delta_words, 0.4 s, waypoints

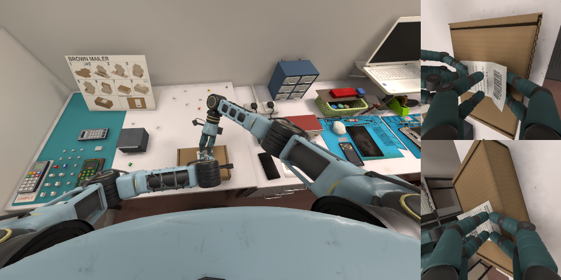R -21 596 287, -23 72 -66, 24 70 68, 0, tips 18 -10 131, 19 5 129, -19 5 129, -19 -10 131. L -13 587 208, -4 90 43, 9 43 -90, 30, tips 19 27 130, 19 -19 130, -19 -18 131, -19 24 130. Base. Camera 1486, 0 87 50, 100 0 0

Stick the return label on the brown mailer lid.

R right 1 down 3 away 1 tipaway 0 open 20t500500499i500521506m500519506r500501500 L right 3 up 6 near 26 tipaway 3 tipleft 1 close 4t500495502i500497501m500495501r500500501 B500500500
